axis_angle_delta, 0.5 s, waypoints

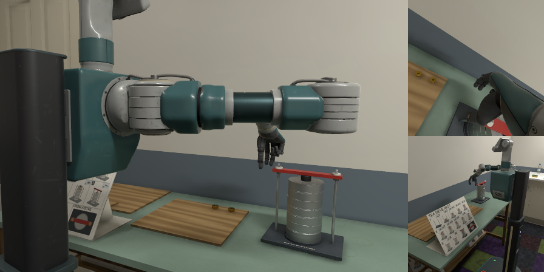R 554 -223 235, -1 5 -100, 100 0 -1, 62, tips 15 10 124, 23 87 125, 6 87 125, -10 40 66, -22 39 59. Base. Camera -368 -553 416, 84 53 -10, 53 -85 2

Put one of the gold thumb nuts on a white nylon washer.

position: 4.1 9.6 -7.6; rotation: -0.13 -0.06 -0.99 6.7; gripper: 4.6; thumb: 0.0 0.5 0.0; index: 0.0 -1.1 0.0; middle: 0.0 -1.1 0.0; ring: 0.0 0.0 0.0; little: 0.0 0.0 0.0
base: 0.0 0.0 0.0
